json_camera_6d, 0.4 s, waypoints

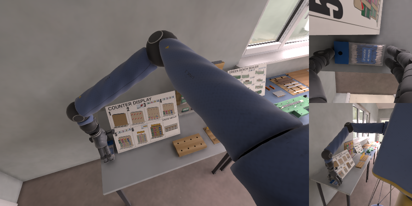R -279 277 845, 12 68 73, 31 67 -68, 118, tips 0 -71 176, 15 69 178, -15 69 178. Base. Camera 1596, 0 -71 -70
{"arm": {"position": [-0.279, 0.277, 0.845], "rotation": [0.945, -0.300, 0.130, 0.306, 0.670, -0.676], "gripper": 0.118, "thumb": [0.000, -0.071, 0.176], "index": [0.015, 0.069, 0.178], "middle": [-0.015, 0.069, 0.178]}, "base": [0.000, 0.000, 0.000]}

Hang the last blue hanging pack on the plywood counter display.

{"arm": {"position": [-0.273, 0.291, 0.831], "rotation": [0.946, -0.299, 0.123, 0.301, 0.676, -0.673], "gripper": 0.111, "thumb": [0.000, -0.069, 0.177], "index": [0.015, 0.065, 0.179], "middle": [-0.015, 0.065, 0.179]}, "base": [0.000, 0.000, 0.001]}
